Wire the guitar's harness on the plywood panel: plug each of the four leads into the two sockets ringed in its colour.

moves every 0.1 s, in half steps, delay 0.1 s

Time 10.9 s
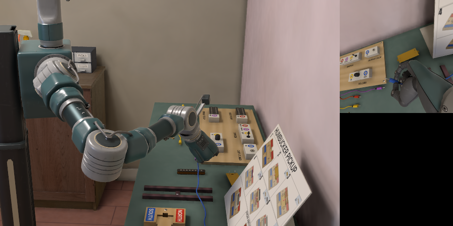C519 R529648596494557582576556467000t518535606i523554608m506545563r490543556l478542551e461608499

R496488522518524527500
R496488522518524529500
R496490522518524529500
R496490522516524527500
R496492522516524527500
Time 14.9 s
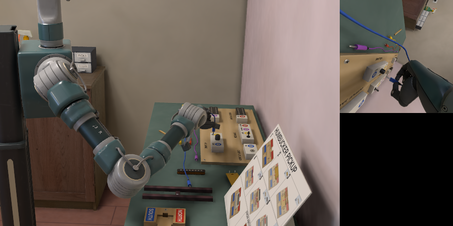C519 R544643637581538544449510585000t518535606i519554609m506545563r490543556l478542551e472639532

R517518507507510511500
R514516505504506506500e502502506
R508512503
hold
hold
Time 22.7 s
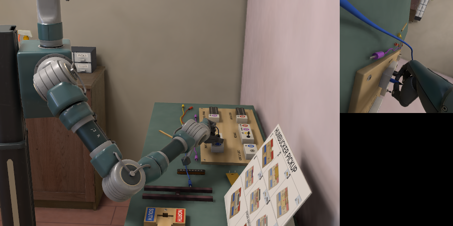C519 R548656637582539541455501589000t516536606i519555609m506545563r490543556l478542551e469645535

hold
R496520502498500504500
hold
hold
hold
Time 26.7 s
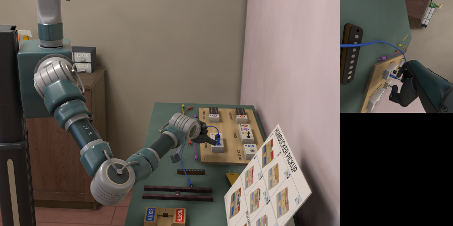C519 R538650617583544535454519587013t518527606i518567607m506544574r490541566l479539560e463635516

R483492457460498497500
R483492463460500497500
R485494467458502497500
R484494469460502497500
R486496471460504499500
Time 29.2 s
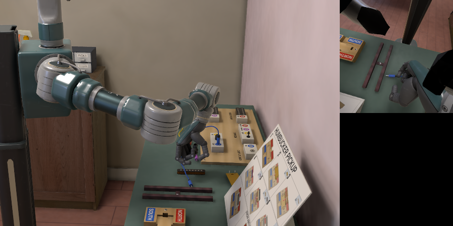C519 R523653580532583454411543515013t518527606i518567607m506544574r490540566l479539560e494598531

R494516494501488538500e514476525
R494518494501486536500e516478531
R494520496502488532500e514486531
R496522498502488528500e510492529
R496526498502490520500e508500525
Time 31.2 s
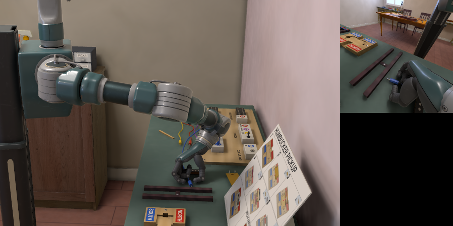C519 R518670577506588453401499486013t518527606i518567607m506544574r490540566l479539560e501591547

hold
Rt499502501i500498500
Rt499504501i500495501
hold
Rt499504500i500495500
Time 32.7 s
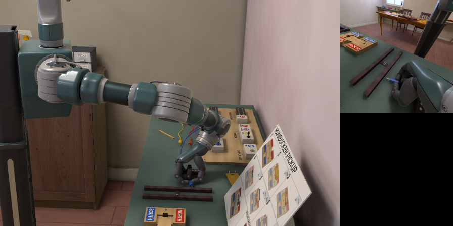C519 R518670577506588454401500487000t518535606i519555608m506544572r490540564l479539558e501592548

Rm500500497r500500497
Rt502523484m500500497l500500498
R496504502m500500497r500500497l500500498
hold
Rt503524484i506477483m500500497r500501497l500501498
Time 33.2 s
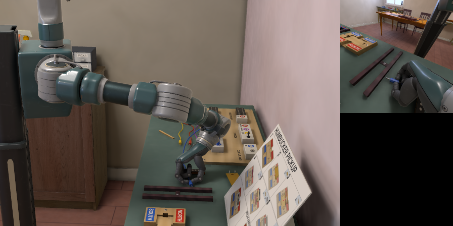C519 R518670577506588454401500487000t518536606i519555608m507544567r490540560l479539554e501592548

hold
Rm500500497r500501498l500501498
hold
hold
Rm500501499r500501499l500501499
hold
hold
Rr500502499
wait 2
R496496502
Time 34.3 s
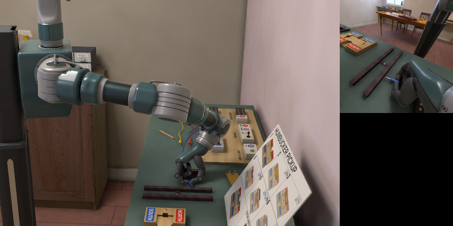C519 R518670577506588454401500487000t518536606i519555608m507545562r490543556l478542551e501592548

R496482504
R500460506504502498500
R505440510512504497500t502519488i504481486
R513430515520508496500t501515491i503485490m500501498r499501499l500501499
R520430522531512494500t501511494i503488493m500500499
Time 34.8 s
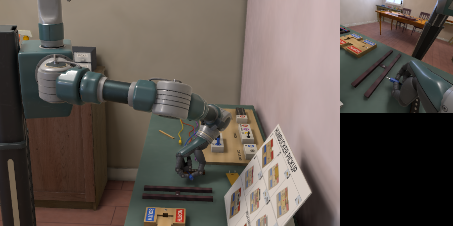C519 R519663578506590457401501488000t518536606i519554608m507545562r490543556l478542551e500588545

R526438524535516493500
R528448526537518493500t502512493r500499500l501500500
R526460526537518495500
R526466526537518495500
R526470526537518495500
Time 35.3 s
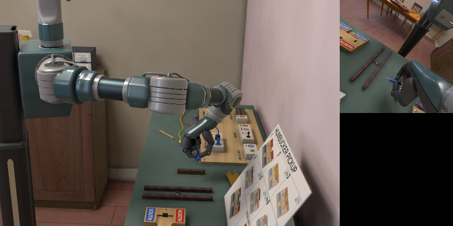C519 R525649585507598484400508502000t518535606i519554609m507545561r490543555l478542550e497582536

R528474526537518495500
R528476528537520495500
R528478528537522495500
R528480528535522495500
R528482528535522495500
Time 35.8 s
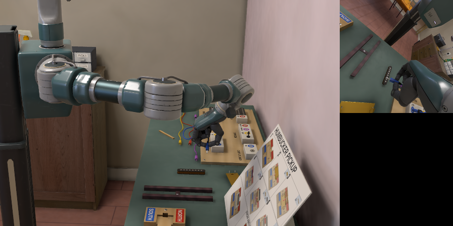C519 R533643593512598514403508522000t518535606i519554609m507545561r490543555l478542550e494584530

R530484530533524494500
R532486531533524494500i503488492m500500501r500500501l500499501e491510485
R532488533533526494500e495512490
R531488535531526492500i503487492e489518485
R533490535531528492500t501513493
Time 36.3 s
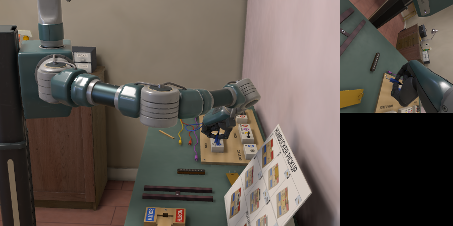C519 R542639601521590539410503543000t518535606i519554608m507545562r490543556l478542551e492587526

R535490535529530492500t501515491i503485490
R537492537527530492500t502518490i504483489
R537494541525532490500t502520488i504481487
R537498543523532488500t503522485i505479484
R539498543521534486500t504524483i506478482
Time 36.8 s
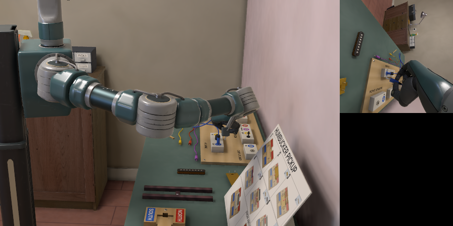C519 R552636611539577551424495565000t518535607i519554609m507545562r490543556l478541551e490592523

R541500543519534483500
R543502545515534481500
R542508547512534479500
R542512549510534477500t503525483i506477481
R540518549508532475500
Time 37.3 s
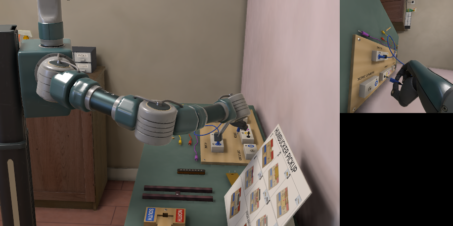C519 R565636621563562547445493583000t518535607i519554609m507545562r490543556l478541551e490597525

R540522549506530472500
R538528547506528472500
R533532541504524476500
R522536530504516480500
R514534521501510486500
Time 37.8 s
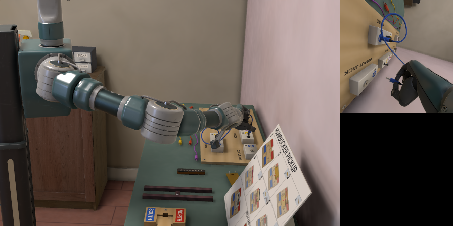C519 R576642632585543531467497594000t518536607i519554609m507545562r490543556l478541551e495599533

R505532510501506492500t503523485i505478483r500500499
R501518508t503521487i505480485
Rt502516490i504484489m500500499r500501498l500501499
Rt502513493i503487492r500501499
R496498502t501513493
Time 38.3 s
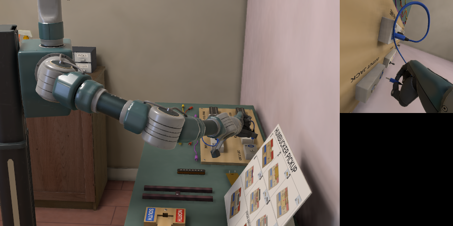C519 R579648634589537527472498596000t518535607i519554609m507545562r490543555l478542551e495605537

Rr500500501
hold
hold
R494502502500500502500
R492506501500500504500
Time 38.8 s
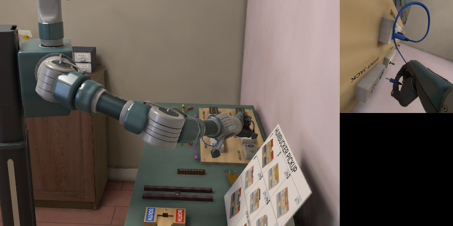C519 R579648634589537527471498596000t517535607i519554609m507545561r490544556l477542550e495606537

R492510501500500504500
R494510502
R496508502500500502500
R496504502
hold
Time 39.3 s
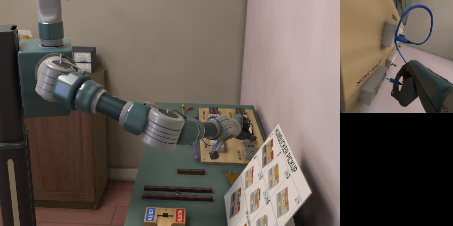C519 R578651634588539527471498596000t517535607i519554609m507545561r490544556l477542550e495607537

hold
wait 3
R498500502
R498504502
R498506502
R498506502
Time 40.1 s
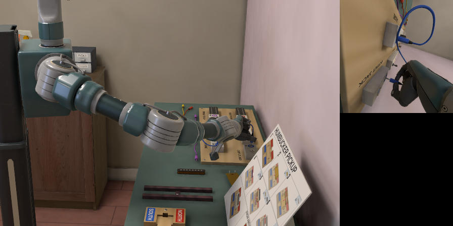C519 R578652634588540527471497596000t517535607i519554609m507545561r490544556l477542550e494608538

hold
hold
hold
R494500504
R494502504
R494506502
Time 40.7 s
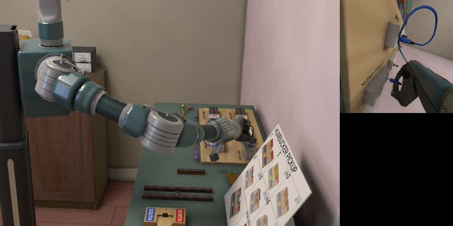C519 R578653634588540527471497596000t517535607i519554609m507545561r490544556l477542550e494609538

R496510500
R496512500t502516491i503485490m500500501l501499501
R496514500t503518489i504483488
R496514500t504520488i505481486
R496516500t504522486i505479484
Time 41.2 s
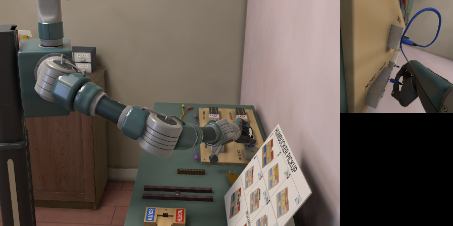C519 R578654634588539527471497596000t516535607i519554609m507545562r490544556l478542551e493611538

R496520500t505524484i506477482
R496522500t505525483i506476481
R496520500
R496522500
hold
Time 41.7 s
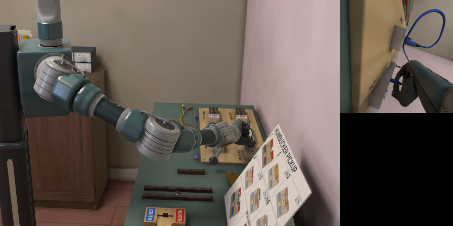C519 R578656634588539527472497596000t516536606i519555609m507545562r490544556l478541551e492614538

R496522500
hold
hold
R496506502
R496494504
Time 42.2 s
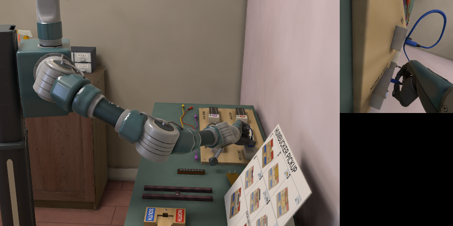C519 R578656634588539527472497596000t514536606i519555609m507545562r490544556l478541551e492615539

R496492504
hold
hold
Rt505522486i505479484l500501500
Rt505521487i505480485
Rt502511494i502489493
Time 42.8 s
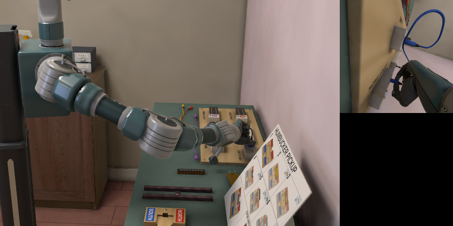C519 R578656634588540527471497596000t516535607i519554609m507545562r490544556l478542551e493612538

R496496504t499500500i500499500l500499500
Rt499499500i499501500
Rt499499500i498502500
R496498502t499499499i499502499
R494496502t500498499i500503499
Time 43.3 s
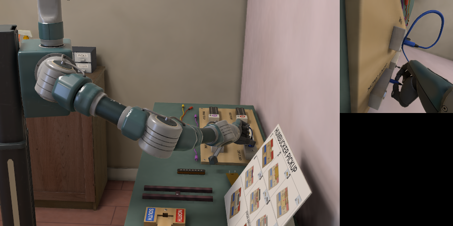C519 R578655634588540527471497596002t516533608i518556610m507545562r490544556l477541551e493612538

Rt500492499i499510499m500499504r500498503l501498502
Rt501489501i499510499m500498507r500499503l501498505
Rt501494500m500499508r500498506l501499504
Rt501501499m500500507r500499504l501500503
Rt501504499
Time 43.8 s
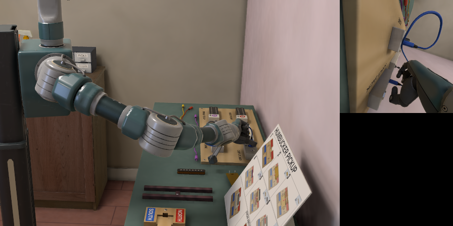C519 R577655634588540527471497596017t516523607i517566608m507543569r490542560l478539555e493611538

Rm500500503r500500503l500500502
R494498502
R490494499r500499504l500500502
R484488497r500499504
R476484496l500500502
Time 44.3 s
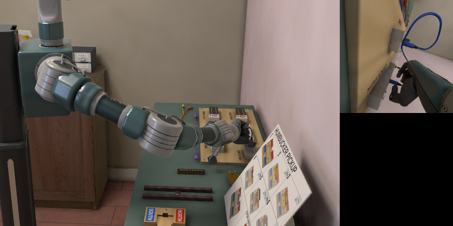C519 R577655634588540527471497596013t517527606i517567608m507544574r490541565l478539557e493610537

R471474486502502502500
R474460468504506504500r500500499l501500501
R479450456509512509500
R481448458515520515500
R481452466520524522500
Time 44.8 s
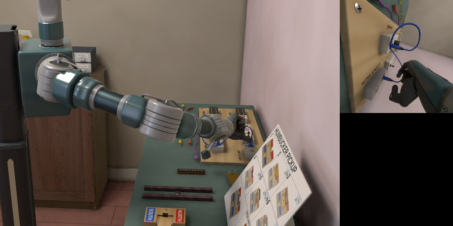C519 R571648628588541525476493597013t517527606i517567608m507544574r490540567l479539559e493596530

R484458475522526522500
R486466479520526522500
R487468485520528522500
R487470487520528522500
R485472491520526522500
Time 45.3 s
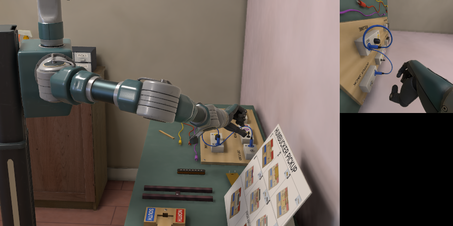C519 R568638621583554515501473596013t517527606i517567608m507544574r490540566l479539559e492582525

R487472493520526522500e496470498
R486472495523526520500e498472502
R486476497521526520500e498476502
R486476497521528520500
R486476499520528522500
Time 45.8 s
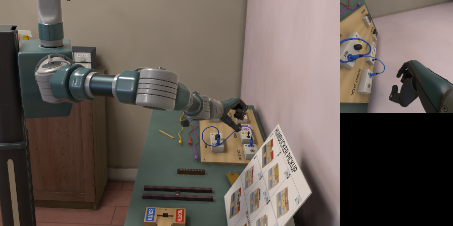C519 R564632618574566508528458586013t517527606i517567608m507544574r490540566l479539559e491575525

R486474501522528522500
R486474503521526520500
R484476505521526520500
R483476507521528520500
R481474511521528520500e505482514
